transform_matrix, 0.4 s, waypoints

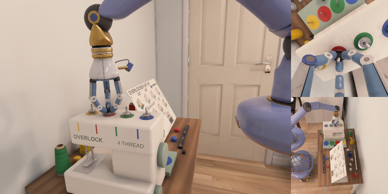R 606 185 263, 0 -4 -100, -49 87 -4, 13, tips 0 -15 146, 12 6 146, -12 7 146. Base. Camera 318 642 414, 33 -92 -23, -94 -33 -4
matrix: -0.870 -0.494 0.004 0.606 -0.493 0.869 -0.043 0.185 0.017 -0.040 -0.999 0.263; gripper: 0.013; thumb: 0.000 -0.015 0.146; index: 0.012 0.006 0.146; middle: -0.012 0.007 0.146
base: 0.000 0.000 0.000

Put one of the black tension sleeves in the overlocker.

matrix: -0.870 -0.494 0.005 0.606 -0.494 0.869 -0.043 0.185 0.017 -0.040 -0.999 0.270; gripper: 0.019; thumb: 0.000 -0.019 0.146; index: 0.014 0.007 0.146; middle: -0.015 0.008 0.146
